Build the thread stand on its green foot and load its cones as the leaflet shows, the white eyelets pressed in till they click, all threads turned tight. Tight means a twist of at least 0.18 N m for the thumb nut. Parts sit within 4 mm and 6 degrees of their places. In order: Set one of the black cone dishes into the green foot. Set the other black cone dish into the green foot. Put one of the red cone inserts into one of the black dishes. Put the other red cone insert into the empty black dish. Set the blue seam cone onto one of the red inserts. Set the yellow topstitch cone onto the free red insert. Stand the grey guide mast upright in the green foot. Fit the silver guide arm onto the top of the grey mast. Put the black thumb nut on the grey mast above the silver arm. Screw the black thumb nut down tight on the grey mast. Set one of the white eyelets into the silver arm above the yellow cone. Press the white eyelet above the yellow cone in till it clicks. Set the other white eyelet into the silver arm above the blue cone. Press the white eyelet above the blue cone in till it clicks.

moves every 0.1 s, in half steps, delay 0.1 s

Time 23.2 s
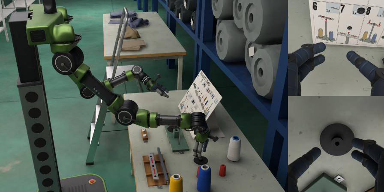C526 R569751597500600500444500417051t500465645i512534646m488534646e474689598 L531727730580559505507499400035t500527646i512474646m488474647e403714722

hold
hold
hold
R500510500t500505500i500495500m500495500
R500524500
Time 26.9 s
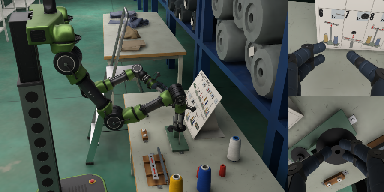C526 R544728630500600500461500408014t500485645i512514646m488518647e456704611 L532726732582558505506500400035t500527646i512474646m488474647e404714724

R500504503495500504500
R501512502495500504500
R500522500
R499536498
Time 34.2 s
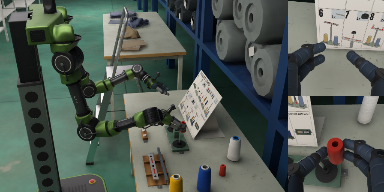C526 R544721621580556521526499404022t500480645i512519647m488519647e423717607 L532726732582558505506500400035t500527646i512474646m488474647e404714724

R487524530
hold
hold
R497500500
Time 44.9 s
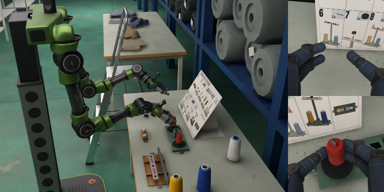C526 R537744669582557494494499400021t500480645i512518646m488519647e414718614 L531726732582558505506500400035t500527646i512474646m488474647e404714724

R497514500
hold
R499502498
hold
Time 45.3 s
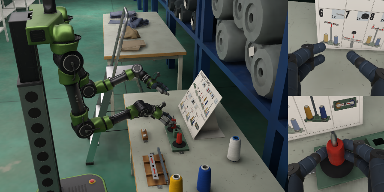C526 R537747669582557494494499400021t500480645i512518646m488519647e414718614 L531726732582557505506500400035t500527646i512474646m488474647e404714724

hold
R497498500t500507498i500495499m500494498
R492496499t500502500i500498500m500498500
R479486500t500499500i500501500m500501500
R465476493t500498500i500502500m500502500
R454464466t500497499i500503499m500504499
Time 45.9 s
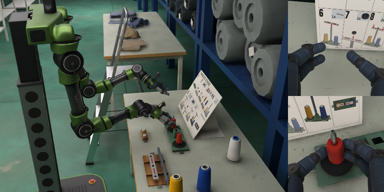C526 R536746669582557494494499400025t500478646i512519647m488520647e413718613 L532726733582558505506500400035t500527646i512474646m488474647e404714724

R454460429t500496500i500505500m500505500
R470464396t500488500i500513500m500513500
R487474379t500481500i500520500m500519500
R501480371500506500500t500475500i500525500m500525500
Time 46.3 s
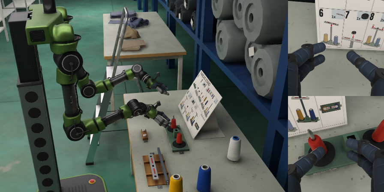C526 R529739656582557494494499400041t500470646i512528647m488529647e404718608 L531726732582557505506500400035t500527646i512474646m488474647e404714724

R509484370500512500500t500480500i500521500m500521500
R514486371499518498500
R516488369499520498500
R520488368499522498500
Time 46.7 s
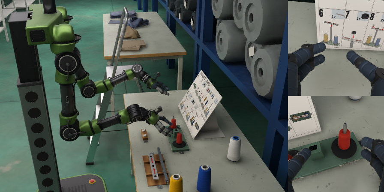C526 R530737633582557489487499401087t500447646i512551647m488552647e398718608 L531726732582557505506500400035t500527646i512474646m488474647e404714724

R521486370500522500500
R526486371500522500500
R527486373500520500500
R530486373499520498500
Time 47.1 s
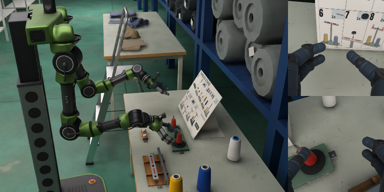C526 R534735610580557479475499403088t500446646i512552647m488553647e400718610 L531726732582557505506500400035t500527646i512474646m488474647e404714724

R530486373500520497500
R530486373500522497500
R530486373500522500500
R532484373500522500500
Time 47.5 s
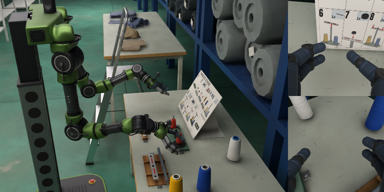C526 R540732587577556470463500407088t500446646i512552647m488553647e407718610 L531726732582557505506500400035t500527646i512474646m488474647e404714724

R535484373500522500500
R538484376500520500500
R538486379499520498500
R538494392499520498500
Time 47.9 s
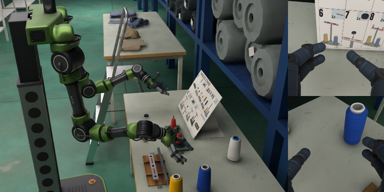C526 R546730564573556460452500412088t500446646i512552647m488553647e418717605 L531726732582558505506500400035t500527646i512474646m488474647e404714724

R536502410500518500500
R523504445500512500500
R510500475
R500498494
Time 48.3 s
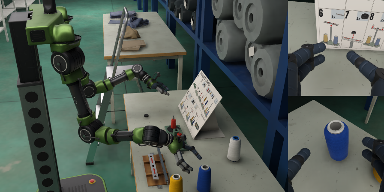C526 R551731549569556454444500417088t500446646i512552647m488553647e427715599 L532726732582558505506500400035t500527646i512474646m488474647e404714724

hold
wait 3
R497498503
R498498504
hold
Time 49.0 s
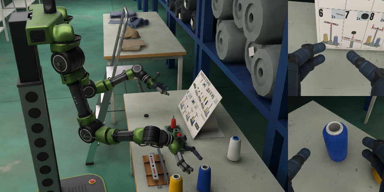C526 R552730549569556453444500417088t500446646i512552647m488553647e427715599 L531726732582558505506500400035t500527646i512474646m488474647e404714724

hold
hold
R511508491t500504500i500497500m500496500
R524520482t500505500i500496500
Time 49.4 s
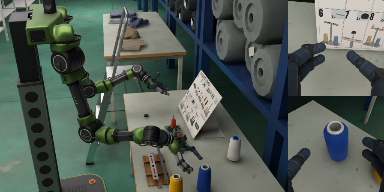C526 R552731549569556453444500417088t500447646i512552647m488552647e427715599 L531726732582558505506500400035t500527646i512474646m488474647e404714724

R536530474m500496500
R539532471t500505500i500496500m500495500
R534528475t500505500i500496500
R527520482t500505500i500496500m500495500
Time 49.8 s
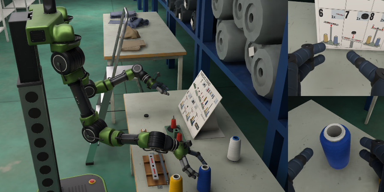C526 R558736545569556453444500417077t500453646i512547647m488547647e432714596 L532726732582558505506500400035t500527646i512474646m488474647e404714724

R516512488t500505500i500496500m500495500
R509506495t500505500i500495500m500495500
R503502497t500505500m500495500
R500498500t500505500i500495500m500495500
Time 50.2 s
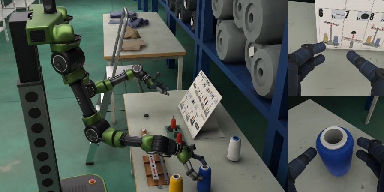C526 R561739542569556453444500417066t500459646i512542647m488542647e436712594 L531726732582558505506500400035t500527646i512474646m488474647e404714724

Rt500505500i500495500m500495500
Rt500505500i500495500m500495500
Rt500505500i500495500m500495500
Rt500505500i500495500m500495500
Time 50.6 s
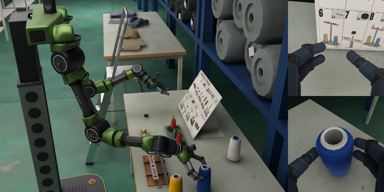C526 R561739542569556453444500417055t500464646i512537647m488536647e437712594 L531726732582558505506500400035t500527646i512474646m488474647e404714724

Rt500502500i500495500m500495500
Rt500499500i500495500m500500499
Rt500504499i500497499m500497499
R497494505t500511498i500494499m500493499
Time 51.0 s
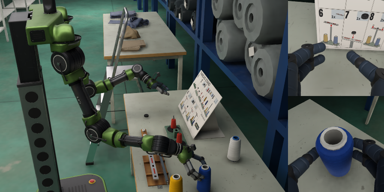C526 R561739542569556453444500417052t500465646i512533647m488534647e437712594 L531726732582558505506500400035t500527646i512474646m488474647e404714724

R493478522499498498500t500517496i500490498m500489498
R487458546t500517496i500488498m500488498
R479444577500490500500i500487497m500487498
R471444600500484500500
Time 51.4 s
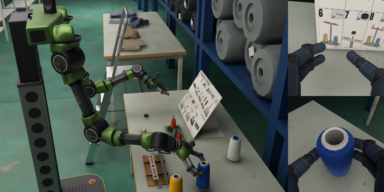C526 R560735547569555454445500417048t500468645i512533647m488534646e435713595 L532726732582558505506500400035t500527646i512474646m488474647e404714724

R467446614500478500500
R465450618500478500500
R467452620500478500500
R468454618500476500500
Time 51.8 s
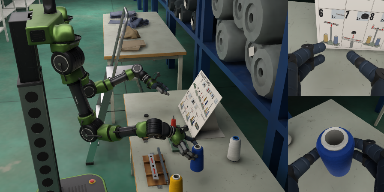C526 R555726567574556463455500411048t500468645i512533647m488534647e428715601 L531726732582558505506500400035t500527646i512474646m488474647e404714724

R468452618502476499500
R468452618502476499500
R468454618500476500500
R469454620500476500500
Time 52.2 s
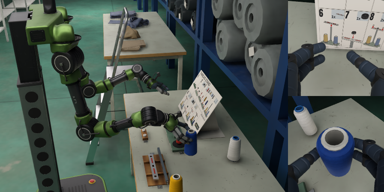C526 R550718589579555474468500405048t500468645i512533647m488534647e422717605 L531726732582558505506500400035t500527646i512474646m488474647e404714724

R469454620500476500500
R469454620503476500500
R469456620503476500500
R470462617501476502500
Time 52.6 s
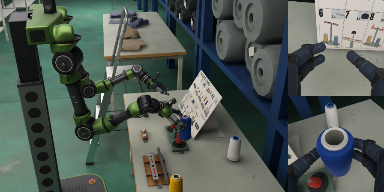C526 R545710610582556485482501402048t500468645i512533647m488534647e420717608 L531726732582558505506500400035t500527646i512474646m488474647e404714724

R475484602500480500500
R480502581500484500500
R487512549
hold
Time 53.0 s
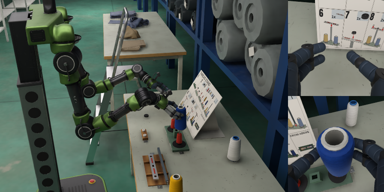C526 R542707628583556495493500400048t500468645i512533647m488534647e419717610 L531726732582558505506500400035t500527646i512474646m488474647e404714724

hold
hold
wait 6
R500502500497500500500
R500512500
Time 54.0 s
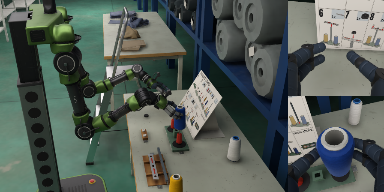C526 R541708629583556496494501400048t500468645i512533647m488534647e418718610 L531726732582558505506500400035t500527646i512474646m488474647e404714724

R498522501
R497536500
R497548500
R497560500
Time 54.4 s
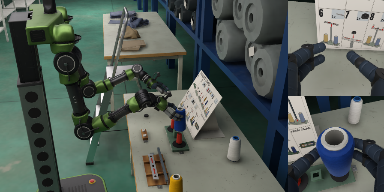C526 R542712629583556495494499400048t500468645i512533647m488534647e417718610 L531726732582558505506500400035t500527646i512474646m488474647e404714724

R497568500
R497572500
R497572500
R497558500
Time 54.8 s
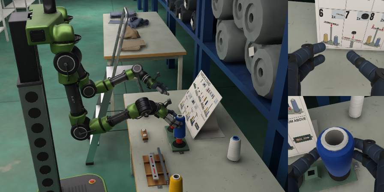C526 R542724629583556495494499400048t500468645i512533647m488534647e412718610 L531726732582558505506500400035t500527646i512474646m488474647e404714724

R497542500
R497524500
R497516500
hold
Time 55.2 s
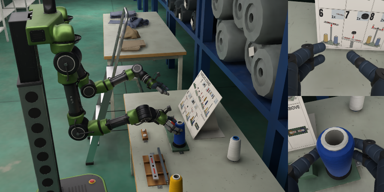C526 R542733629583556495494500400048t500468645i512533647m488534647e410718610 L531726732582558505506500400035t500527646i512474646m488474647e404714724

hold
hold
R496496501t500512497i500491498m500490498
R492494499t500504499i500497499m500497499
R480486502t500499500i500501500m500501500
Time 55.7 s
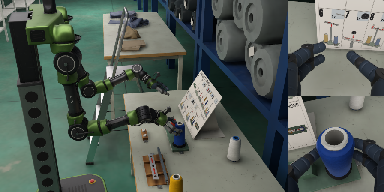C526 R541733629583556495494500400049t500468645i512533647m488534647e410718610 L531726732582558505506500400035t500527646i512474646m488474647e404714724

R468478496t500498500i500502500m500502500
R453476480t500497500i500503500m500503500
R446482454t500496500i500504500m500504500
R449494420t500488500i500511500m500511500
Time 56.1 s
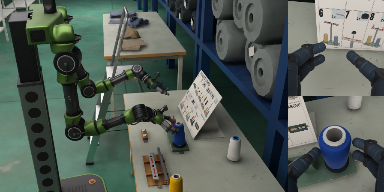C526 R536730628583556495494500400054t500465645i512536647m488536647e405718610 L531726732582557505506500400035t500527646i512474646m488474647e404714724

R456504392500502500500t500483500i500516500m500516500
R464508377501510502500t500486500m500513500
R467506372500518500500
R472504371498524501500
